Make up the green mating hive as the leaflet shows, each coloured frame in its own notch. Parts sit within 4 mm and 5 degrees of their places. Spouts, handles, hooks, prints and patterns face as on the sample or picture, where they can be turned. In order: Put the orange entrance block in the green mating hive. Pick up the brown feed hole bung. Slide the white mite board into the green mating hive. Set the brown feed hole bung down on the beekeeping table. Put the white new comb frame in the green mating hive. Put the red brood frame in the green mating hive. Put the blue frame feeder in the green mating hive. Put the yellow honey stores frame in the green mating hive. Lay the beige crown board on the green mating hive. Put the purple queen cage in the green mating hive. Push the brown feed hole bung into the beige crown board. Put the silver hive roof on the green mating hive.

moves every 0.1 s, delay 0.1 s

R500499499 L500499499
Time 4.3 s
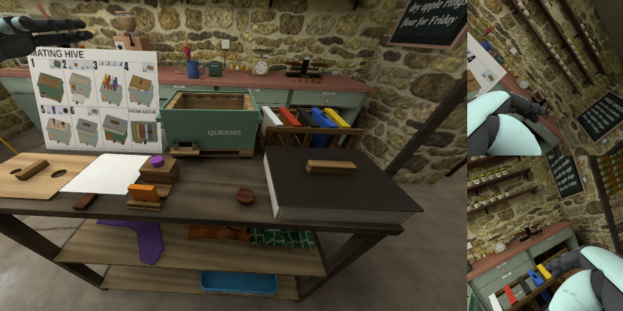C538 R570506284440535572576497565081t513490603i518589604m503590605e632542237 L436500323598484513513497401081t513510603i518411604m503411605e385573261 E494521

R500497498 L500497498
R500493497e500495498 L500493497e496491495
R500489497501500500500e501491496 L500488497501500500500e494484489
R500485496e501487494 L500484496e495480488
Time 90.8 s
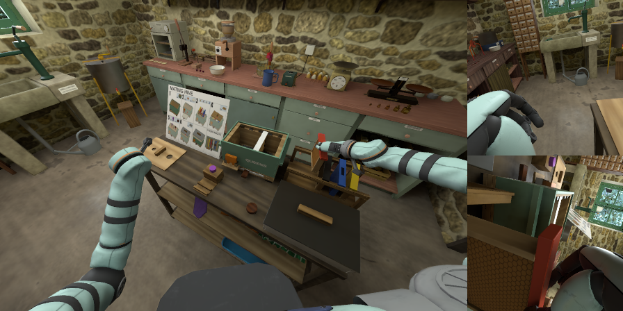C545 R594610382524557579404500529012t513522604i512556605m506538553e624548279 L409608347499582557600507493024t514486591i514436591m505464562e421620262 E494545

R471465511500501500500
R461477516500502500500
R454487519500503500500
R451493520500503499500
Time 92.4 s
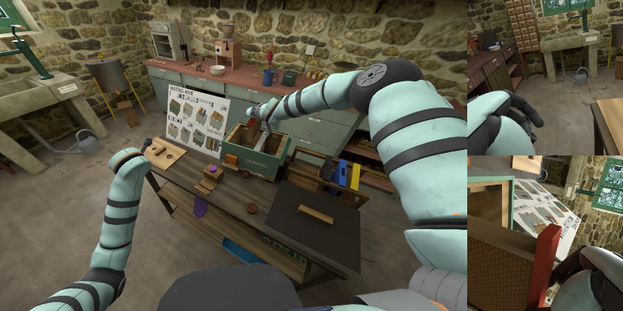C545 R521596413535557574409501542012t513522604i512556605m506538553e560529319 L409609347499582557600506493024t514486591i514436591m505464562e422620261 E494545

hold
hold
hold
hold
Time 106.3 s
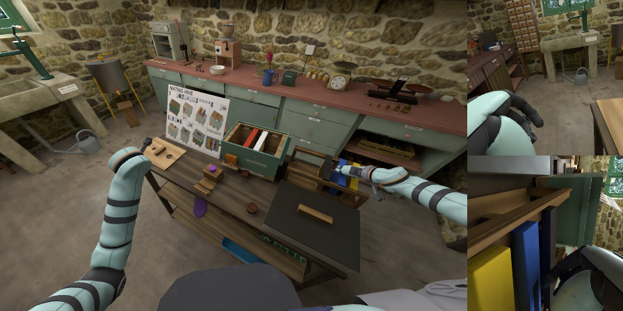C545 R622641367532571563411500545020t513517604i513562605m505536563e626573267 L409608347499582557600507493024t514486591i514436591m505464562e421620262 E494545

hold
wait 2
Rt500505500i500497500
hold
Ri500496500
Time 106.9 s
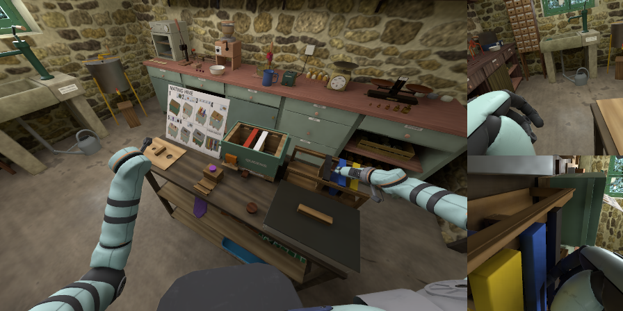C545 R622642367532571563411500545019t513518604i513561605m505536563e626574267 L409608347499582557600507493024t514486591i514436591m505464562e421620262 E494545

Rt500504500i500497500
Rt500503499m500500499
Rt501513497i501487497m500500498
Rt502522492i503478492m500500497
Rt502525491i503476491m500500497
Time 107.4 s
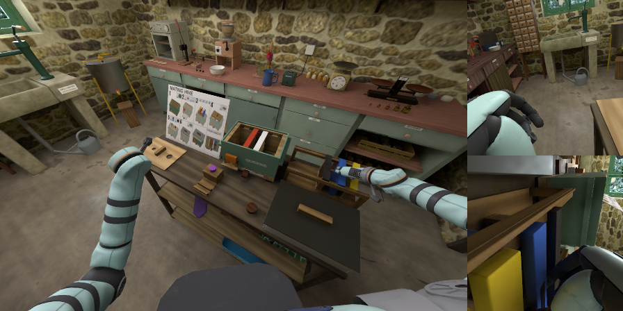C545 R622642367532571563411500545013t513522604i513558605m505536562e626574267 L409608347499582557600507493024t514486591i514436591m505464562e421620262 E494545

Rt503526490i504475490m500500497
Rm500500497
Rt502525490
Rm500500497
hold
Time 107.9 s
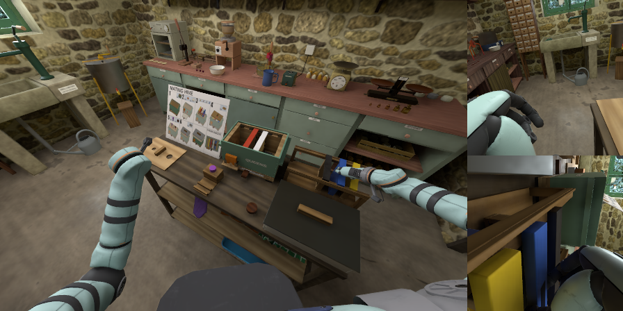C545 R622642367532571563411500545011t513523604i513557605m506536557e626574267 L409608347499582557600507493024t514486591i514436591m505464562e421620262 E494545

R499494499
R499487499m500500498
R499476499
R499463499
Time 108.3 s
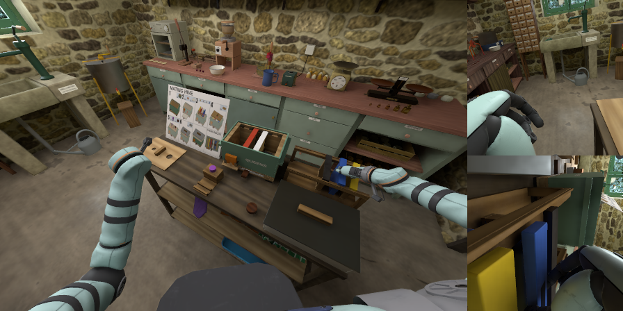C545 R622639367532571563411500545011t513524604i513557605m506536555e627569266 L409608347499582557600507493024t514486591i514436591m505464562e421620262 E494545

R499454498m500501499
R499449498
R498449499
R495450501
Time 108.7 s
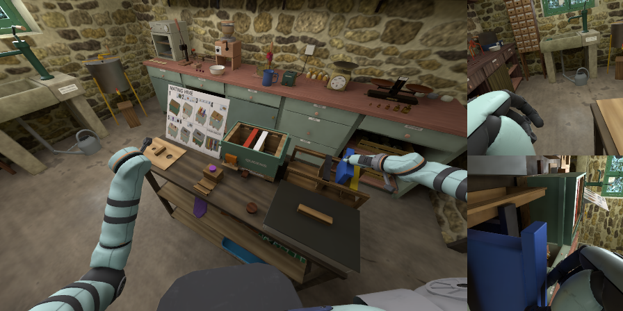C545 R622619367532571563411500545012t513524604i513557605m506537553e629552265 L409608347499582557600507493024t514486591i514436591m505464562e421620262 E494545

R488457504
R478468509
R467478514500499500500
R458486518
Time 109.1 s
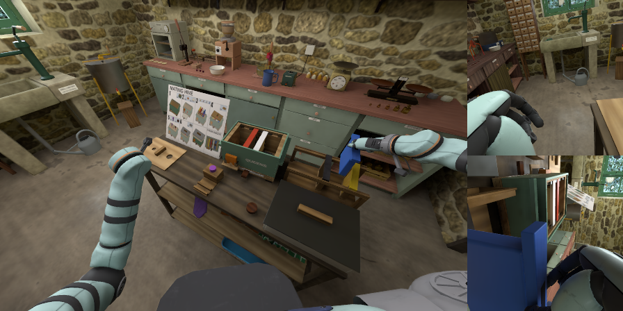C545 R615603370532571563411500545012t513524604i513557605m506537553e628542268 L409608347499582557600507493024t514486591i514436591m505464562e421620263 E494545

R453490520500499501500e492500524
R452490520e491505526
R452491520e489507528
R453491520501499500500e487508529
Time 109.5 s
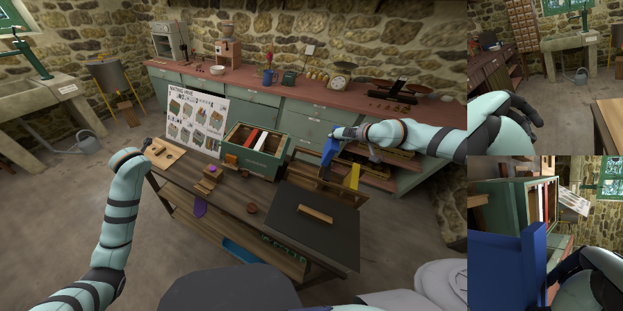C545 R598600378531571563410500544012t513524604i513557605m506537553e625542276 L409608347499582557600507493024t514486591i514436591m505464562e421620262 E494545

R453491519
R453491519
R453491519
R453491520500499500500
